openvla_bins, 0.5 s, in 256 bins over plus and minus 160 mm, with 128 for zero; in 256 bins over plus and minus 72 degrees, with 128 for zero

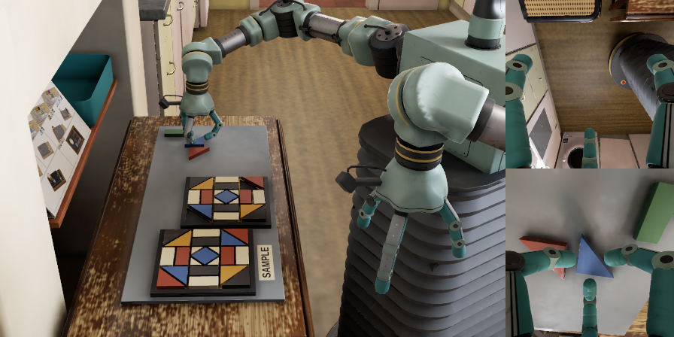R -158 -81 1711, -5 86 51, 32 -47 82, 39, tips 0 -26 133, 24 14 133, -24 14 133. L 212 116 866, -1 85 52, -51 -45 73, 142, tips 0 82 147, 71 -41 147, -71 -41 147. Base. Camera 1600, 1 -85 -52

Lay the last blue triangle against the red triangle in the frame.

132 131 130 128 123 123 66 128 127 128 126 128 128 129 127 128 128 128 128 128 128 128 255 128 128 128 128 128 128 128 128 128 128 128 128
